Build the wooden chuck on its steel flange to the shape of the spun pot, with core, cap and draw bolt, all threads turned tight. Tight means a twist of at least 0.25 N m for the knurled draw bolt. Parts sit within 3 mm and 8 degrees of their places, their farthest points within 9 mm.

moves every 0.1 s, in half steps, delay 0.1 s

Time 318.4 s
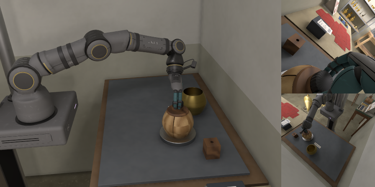C527 R530632478499600500488500401046t514509605i518567605m503567605e459569477

R502498501500392500500t499501500
R500498500502374501500
R498498501502368501500
R498500501502366501500e448426435
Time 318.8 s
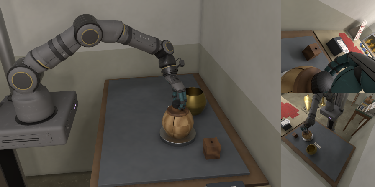C527 R531632478499600499535499406049t513508605i518570605m503570605e453553471

R498500501502366501500
R498502501502366501500
R496502501502366501500
R496502501502368501500
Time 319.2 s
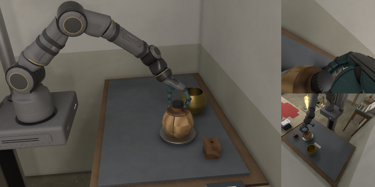C527 R531632479499600499591501458049t513508605i518570605m503570605e445542460

R500502500502374501500
R502498499504376501500
R505492497506376500500
R504490495506382500500t500505500i500495500m500495500e522664392
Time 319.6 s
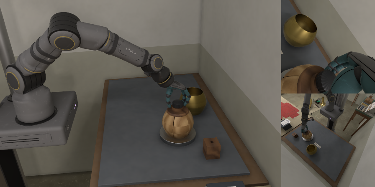C527 R529633480498600497591503541049t513508605i518570605m503570605e445550436

R502492494506398500500
R499498496504428501500i500495500m500495500
R499502498502460501500t500504500i500495500m500495500
R498502499502484501500t499504500i500495500m500495500
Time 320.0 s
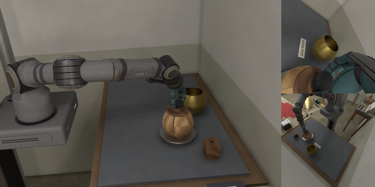C527 R530632479500600499554501584041t513512605i518566605m503566605e449573423

Rt499504500i500499500m500499500
Rt500505499i500497499m500499499
Rt501510499i500493499m500497499
R500500500500512500500t501515497i500489498m501494498
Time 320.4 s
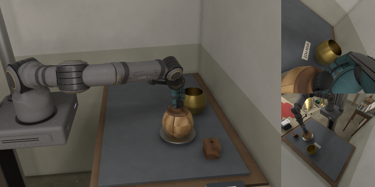C527 R530632479500600500544500590038t513514605i518564606m503564606e450575423

R500500500500536500500t501514497
R502500501498566499500t501515497i499489498m501493499
R502500501498596501500m500493499
R501502502498614501500e476354583
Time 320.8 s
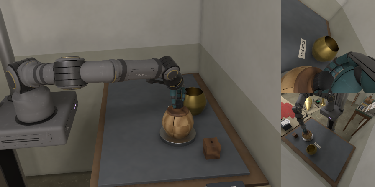C527 R530632479500600500554500584036t513515604i519562605m504564605e448570423

R500504500500622500500
R501504498500624500500
R501500496501628498500
R503498497501632498500e498464645
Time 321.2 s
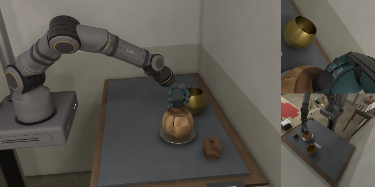C527 R530633480499600499596501527035t512515604i518562605m503564605e445546441

R504498495499636498500
R504500495499638498500
R501500496498636499500
R501500496498636499500t501515497i499491498
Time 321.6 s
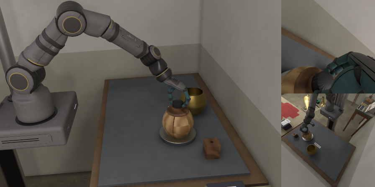C527 R531632479499600501592501461035t513515604i518562605m503563605e446543463

R499500496498634499500m500495498
R499500498498628501500t501510498i500494499m500497499
R497500497498610501500t500503500i500499500m500499500
R496500499499584502500t500499500i500501500m500501500
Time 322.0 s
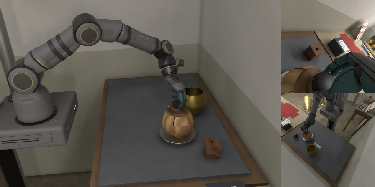C527 R531632479500600500536500407036t513514604i518561605m503562605e454557473

R496500499500550500500i500502500m500502500
Rt500498500i500502500m500502500
Rt500498500i500502500m500502500
R501498498500492500500t500495500i500506500m500506500
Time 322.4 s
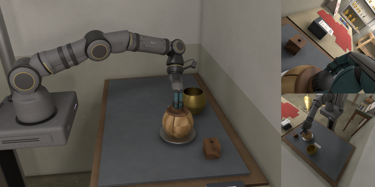C527 R531633479500600500489500401040t513512604i518565605m503565605e459570478

R501498498500470500500t500497500i499506500e490456483
R501498498500442500500i499504500
R501498498500408500500
R500498500500382500500
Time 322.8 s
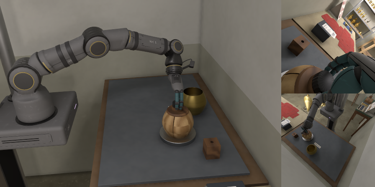C527 R531633479499600500503500400049t513509604i518570605m503570605e458565476

R498498501502368501500e446396443
R496498501502364501500
R496500501502364501500
R498500501502364501500
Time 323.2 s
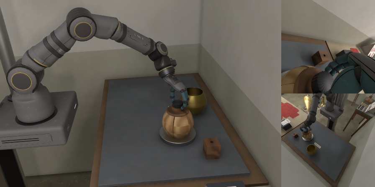C527 R531632479500600499568500427049t513509604i517570605m503570605e449547467

R495502503501368502500
R498502501501372502500e491508385
R498504499502378501500
R501500498504380499500
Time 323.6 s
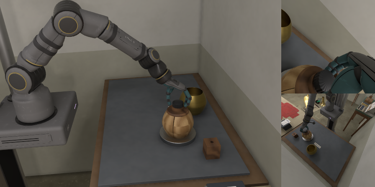C527 R530633479498600499600502496049t513509604i517570605m503570605e444542454

R503496497504378499500
R505490495504374499500t500502500i500499500m500499500
R504492493504382499500t500506500i500495500m500495500
R502496494506398502500
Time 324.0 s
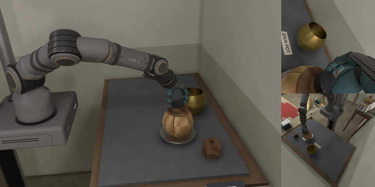C527 R530633480499600497578502563049t513509604i517570605m503570605e446560428

R499500498504430501500i500495500m500495500
Rt499504500i500495500m500495500
Rt499499500i500495500m500495500
Ri500499500m500495500
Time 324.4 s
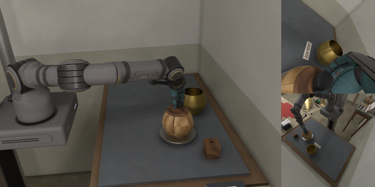C527 R530632479500600500542501591040t513513605i517565605m503565605e451575425

Rt500505499i500497499m500499499
Rt500512498i500494499m501498499
R501500498500516500500t501523495i500487497m501495498e492494491
R501500498500540500500t502532490i500480494m501489497
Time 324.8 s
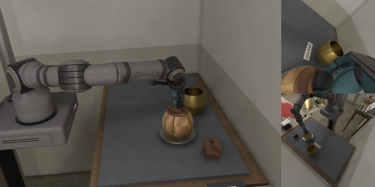C527 R530632479500600500540501592037t513514604i517563605m503563605e451575425

R502498501500576500500t503534488i499478493m500488496
R502500501500604500500t504534488i499477493m500487496
R500502500500620500500t504534488
R500504500500624500500e480346638
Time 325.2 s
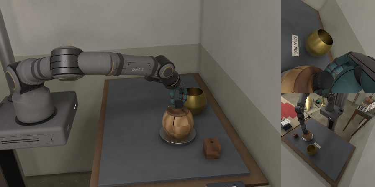C527 R530633479499600499575501566034t513515604i518562605m503563605e447566424

R501502498500626500500
R501500496500628500500
R501498496501630498500e499462643
R504498495499634498500
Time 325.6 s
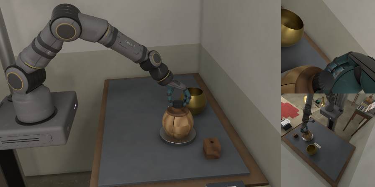C527 R530633479498600500600502499034t511516604i519562605m503563605e444543449

R502500494499626498500t507534488m500486496
R499500496498610499500
R499500496498580499500t509534487
R497500495498546501500
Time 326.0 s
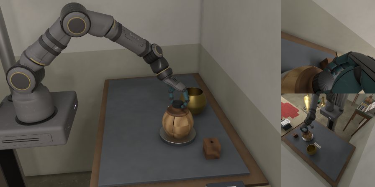C527 R531633479500600501576501435034t509516604i520561605m504563605e447544465

Rt512534487
hold
hold
R497500495500522500500t513535487
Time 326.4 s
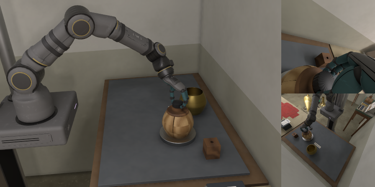C527 R531633479500600500567500426034t509516604i520561605m504563605e449547468

R497500495500540500500
R497500495500556500500
R497500495500556500500t514535487i496478493
R495500495499542502500t517535487
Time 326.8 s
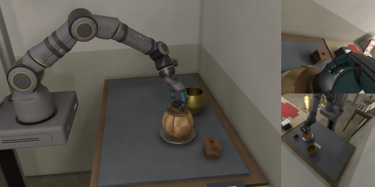C527 R531633479500600500551500414033t506516604i521560605m504563605e451550470

hold
hold
R497500497t516536486
hold
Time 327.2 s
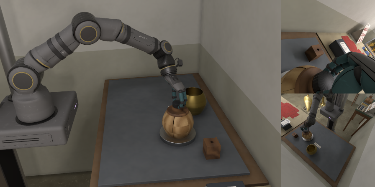C527 R531633479500600500540500408034t509516604i519561605m503563605e453553472

hold
R497498497502504501500t513528491i498483495m500490497
Rt505510499i499494499m500497499
Rt500499500i500501500m500501500
Rt500499500m500501500
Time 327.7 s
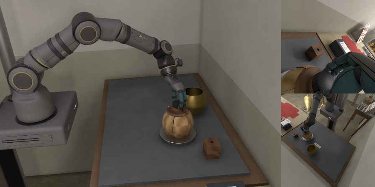C527 R531632479500600500539500408035t510515604i520561605m503563605e453553472

Rt500499500i499502500m500502500
R500498500t501499500i500502500m500503500
R500492500t501495499i499505500m500506500
R501482498t502495500i499506500
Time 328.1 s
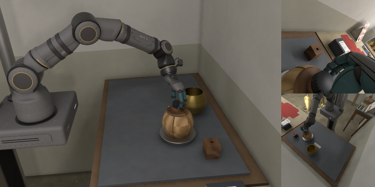C527 R531632479500600500538500408041t510512604i520565605m503566605e453553472

R499462498t502492500i499510500m500509500
R498444499500498500500t502490500i499513500m500513500
R496426501500494500500t501490500i499511500m500512500
R491418502500488500500t501493500i499506500m500506500
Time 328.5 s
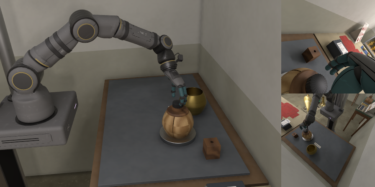C527 R531627479500600501538501408058t512504604i519575606m503575605e451551472

R484426504500478500500e466454480
R480442505500468500500
R473466507500460500500
R471482506500456500500
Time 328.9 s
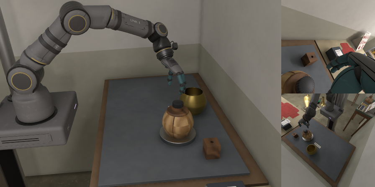C527 R528614479500600500551500414071t513497604i518581606m503581605e446544469

R468494510500452500500
R469496508500452500500t500501500
R468498510500450500500
R466498509500452500500
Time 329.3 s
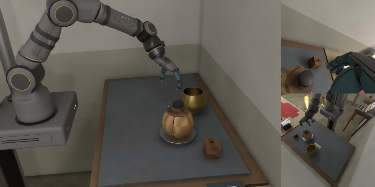C527 R523613481500600500573500431071t513498604i518581606m503581605e438536466

R468500510500452500500
R468500510500452500500
R473500507499456502500
R476498506499464502500
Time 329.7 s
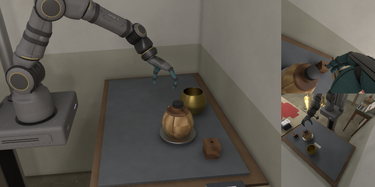C527 R517613483500600500589500455070t513498604i518581606m503581605e430531463

R482498503502474501500
R489500501502482501500
R494500500
hold
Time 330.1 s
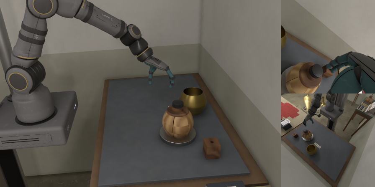C527 R514613484500600500595500468070t513498604i518581606m503581605e425528462

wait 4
R502500499
R502502499
hold
hold
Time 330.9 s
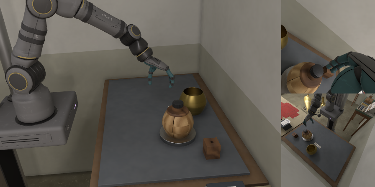C527 R514613484500600500595500470070t513498604i518581606m503581605e425528462

hold
hold
hold
hold
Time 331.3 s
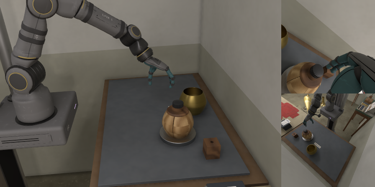C527 R514613484500600500595500470070t513498604i518581606m503581605e425528462

hold
hold
hold
hold
